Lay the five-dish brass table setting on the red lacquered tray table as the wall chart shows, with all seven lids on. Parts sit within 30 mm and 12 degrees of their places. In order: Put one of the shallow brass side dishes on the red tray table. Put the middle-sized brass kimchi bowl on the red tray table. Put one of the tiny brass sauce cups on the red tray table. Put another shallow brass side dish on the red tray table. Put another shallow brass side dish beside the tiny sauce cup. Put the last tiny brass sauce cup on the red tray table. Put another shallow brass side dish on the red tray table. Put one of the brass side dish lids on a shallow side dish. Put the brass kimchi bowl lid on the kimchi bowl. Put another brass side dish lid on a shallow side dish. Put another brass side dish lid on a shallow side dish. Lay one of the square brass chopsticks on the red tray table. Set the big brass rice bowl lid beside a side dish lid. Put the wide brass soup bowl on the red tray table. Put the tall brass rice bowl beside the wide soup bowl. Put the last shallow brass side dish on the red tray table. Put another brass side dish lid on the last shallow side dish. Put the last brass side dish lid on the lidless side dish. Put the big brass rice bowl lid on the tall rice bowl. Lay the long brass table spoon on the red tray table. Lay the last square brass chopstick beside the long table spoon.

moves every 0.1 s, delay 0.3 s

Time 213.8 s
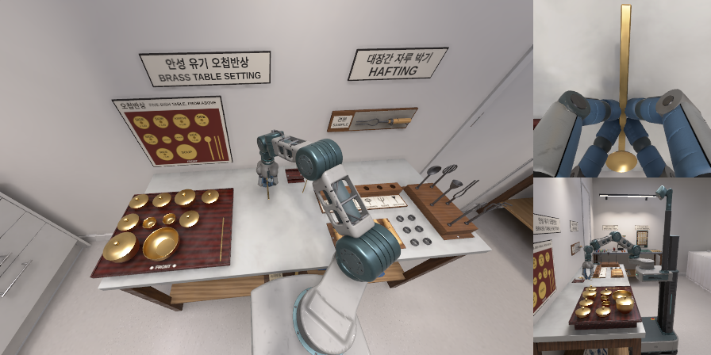C546 R497671401500600506423496564009t500487656i515500656m500515657r486500656e533578340

R462495459499500500500
R462495459
R462497459499500500500
R462497459
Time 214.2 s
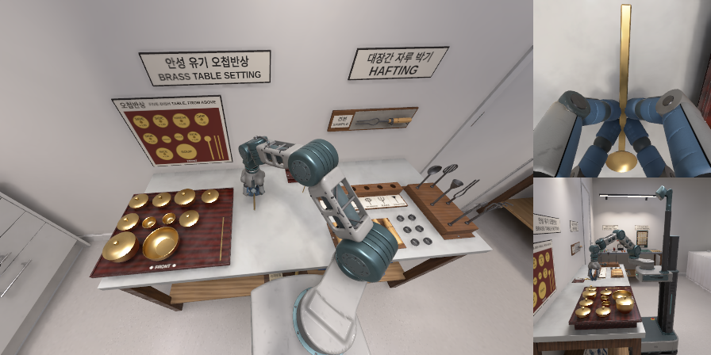C546 R481668384500600505424497564009t500487656i515500656m500515657r486500656e527575332

R462498459
R462498460
R462499460499500500500
R462501459
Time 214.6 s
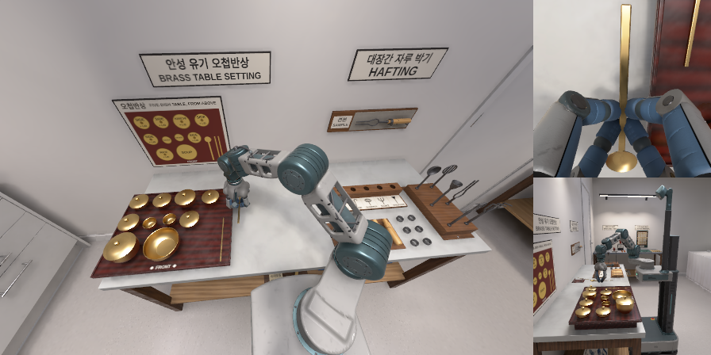C546 R465667366500600504424497565009t500487656i515500656m500515657r486500656e519573326

R462503459t500520488i468501478m500465474r533501476
R462505459e475511486
R467509464e477512488
R475513472
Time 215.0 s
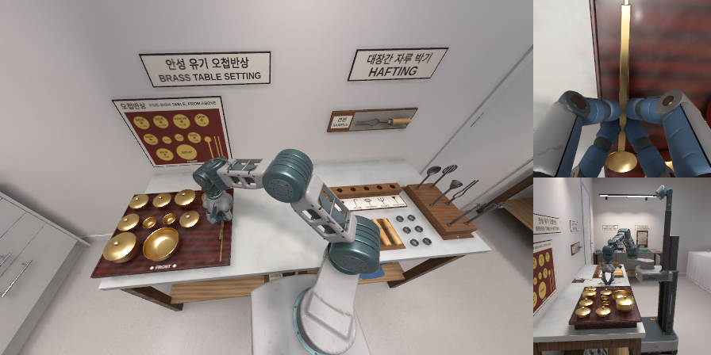C546 R449667349500600504424498565009t500487656i515500656m500515657r486500656e509574320

R484515484
R493513493
R499509499t500510495i483501491m500481489r518501490
R501503500t500501500i501500500m500499500r501500500
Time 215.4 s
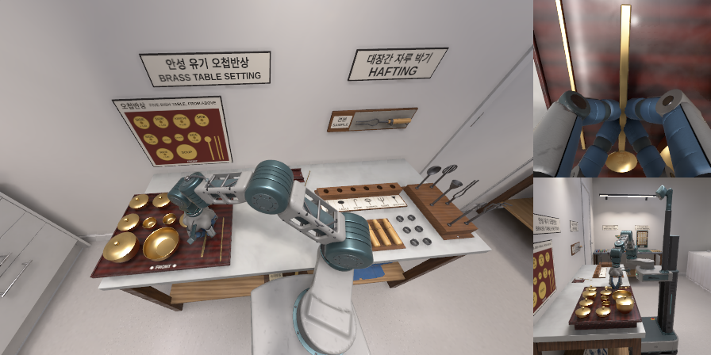C546 R436671335500600504424498565009t500487656i515500656m500515657r486500656e500578316

R501499501t500498500i502500500m500502500r498500500
R501498500t500496500i504500500m500504500r496500500
R500498500t500489499i510500499m500511499r489500499
R500498500t500486500i513500500m500513499r486500499
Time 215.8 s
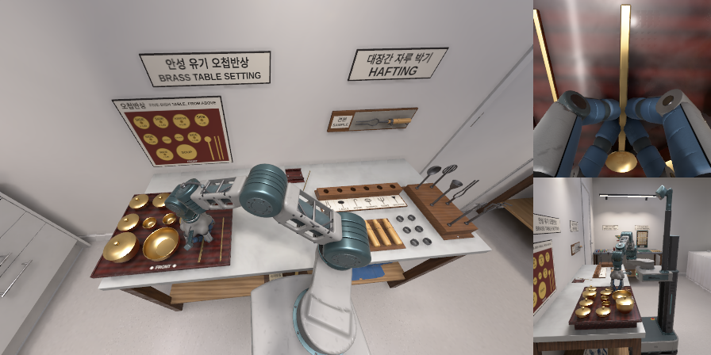C546 R436674334500600503424498565012t500485657i517500657m500516658r485500657e499579316

Ri510500501m500510500r489500500
Rt500495501i504500501m500504500r495500500
Rt500500501i500500501r499500501
R501499501
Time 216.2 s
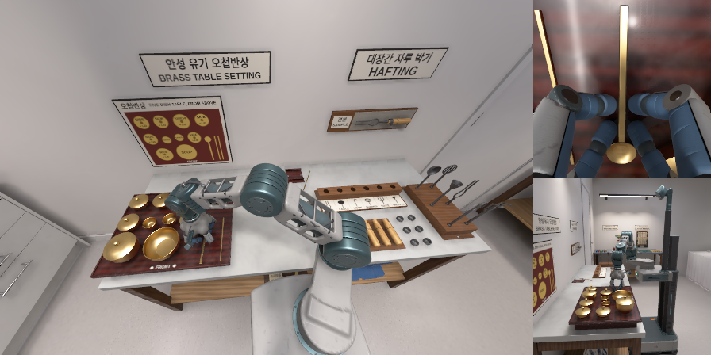C546 R436674335500600503424498565034t500473656i527500656m500527657r474500657e500579316

R505492504500501500500i499500500
R511485508r501500500
R523482517500502500500
R535485526499504500500t500505500i495500500m500496500r505500500
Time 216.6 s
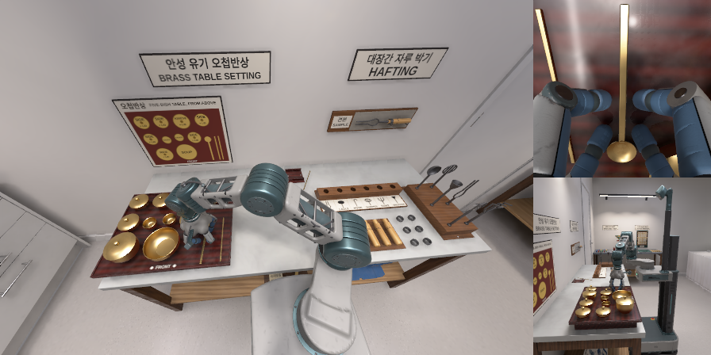C546 R436672335500600503424498565038t500472657i529500658m500529657r471500658e501578316

R542490532499505500500r505500500
R544494534499505500500t500505500i495500500m500496500r505500500
R543497533500505500500t500503500i496500500m500496500r504500500
R543499534500505500500t500503499i495500498m500496499r505500498e528497508
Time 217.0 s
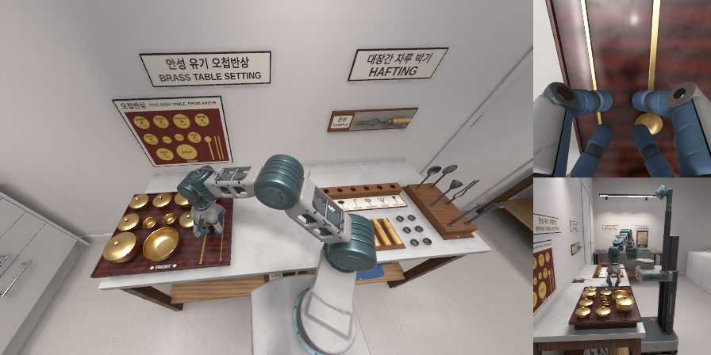C546 R449666345499600503427498569032t500475657i526500658m500526657r474500658e511573319

R544500533500504499500t500509496i487500494m500488495r513500494e527499507
R544501533499504499500t500500501i499500500m500499500r500500501
R543502533499505500500t500498502i503500502r497500502
R543503534500505500500t500495502i506500503
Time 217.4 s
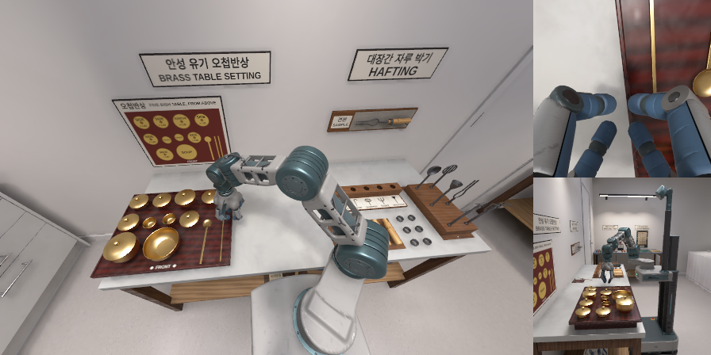C546 R467665359499600503432498573022t500480656i519500656m500521656r481500656e523571322

R543503533500505500500t500498500m500502502
R543504533500505500500m500501501
R544505533500505500500
R544505533500505499500
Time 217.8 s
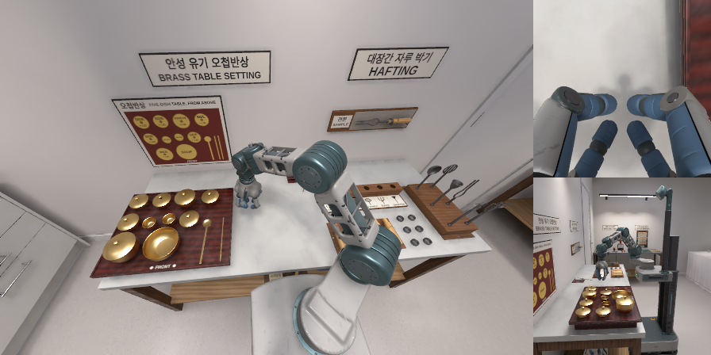C546 R485666373499600502437498578025t500478658i521500657m500522657r478500658e533570327

R543505533500505499500e518509514
R542506533500504500500
R544506533500505500500
R543507534500505500500
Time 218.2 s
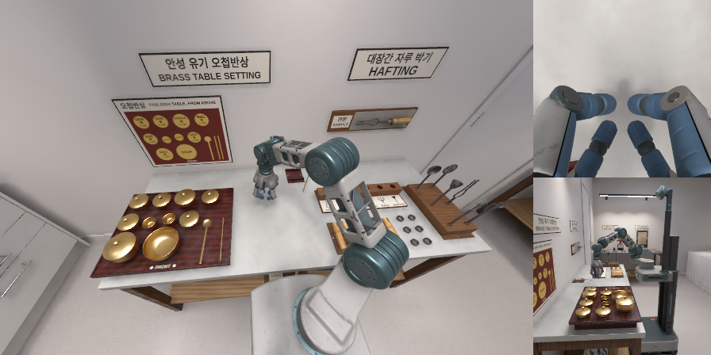C546 R504668387500600501443499582025t500478657i522500657m500522657r478500658e541572333

R542507534500505500500
R543507533500504500500
R543507533500505500500
R543508533500505500500
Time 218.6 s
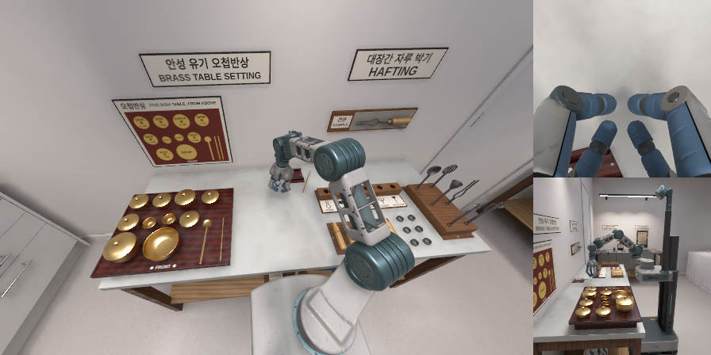C546 R522671401500600500449500586025t500478657i522500657m500522657r478500658e548577341

R542508533500505500500e517520520
R542509533501504500500e517523520
R543510532501504499500e515524520
R541510531500505499500
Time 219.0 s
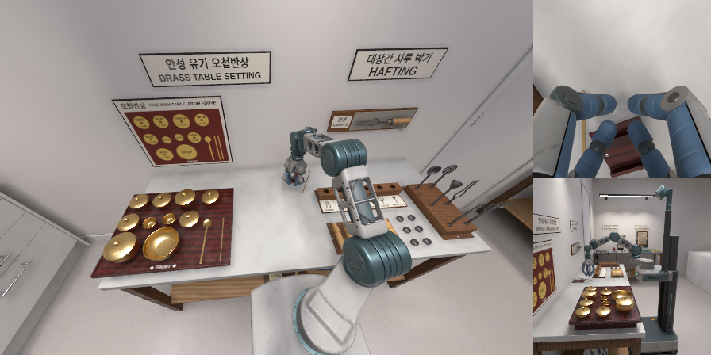C546 R540675415499600500455500589025t500478657i522500657m500522657r478500658e556583350

R533510526500504500500
R525509520501503500500
R514505510
R504502503
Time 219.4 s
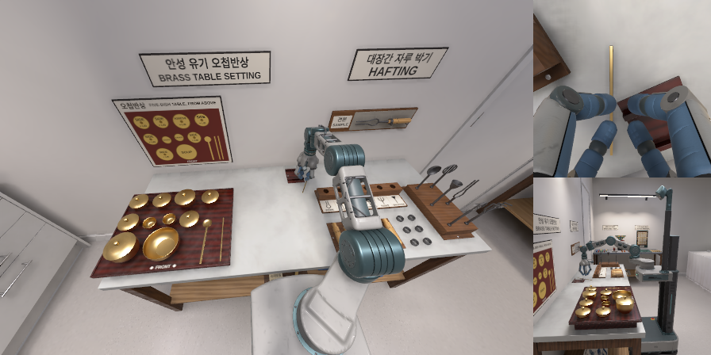C546 R557679427500600499460501592025t500478657i522500657m500522657r478500658e561594359

hold
hold
hold
R501507503
